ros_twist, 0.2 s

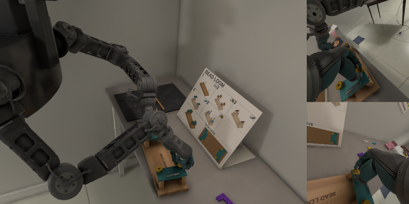R 599 -77 97, 1 0 -100, 96 -26 1, 19, tips 15 29 124, 24 63 126, 6 64 125, -11 43 55. L 440 72 97, -1 1 -100, -27 96 1, 18, tips 15 -30 124, 24 -62 125, 6 -63 125, -10 -43 56. Base. Camera 586 -791 866, -11 82 -56, 99 14 0

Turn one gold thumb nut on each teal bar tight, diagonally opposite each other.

right_twist: {linear: {x: 0.000, y: 0.000, z: 0.000}, angular: {x: 0.00, y: 0.00, z: 0.00}}
right_gripper: {position: 0.004}
right_thumb: {thumb_x: 0.000, thumb_y: 0.000, thumb_z: 0.000}
right_index: {index_x: 0.000, index_y: 0.000, index_z: 0.000}
right_middle: {middle_x: 0.000, middle_y: 0.000, middle_z: 0.000}
right_ring: {ring_x: 0.000, ring_y: 0.000, ring_z: 0.000}
left_twist: {linear: {x: 0.001, y: -0.003, z: 0.000}, angular: {x: 0.00, y: 0.00, z: -0.16}}
left_gripper: {position: 0.002}
left_thumb: {thumb_x: 0.001, thumb_y: -0.007, thumb_z: -0.001}
left_index: {index_x: 0.001, index_y: 0.005, index_z: 0.000}
left_middle: {middle_x: 0.000, middle_y: 0.000, middle_z: 0.000}
left_ring: {ring_x: 0.000, ring_y: 0.000, ring_z: 0.000}
cmd_vel: {linear: {x: 0.000, y: 0.000}, angular: {z: 0.00}}
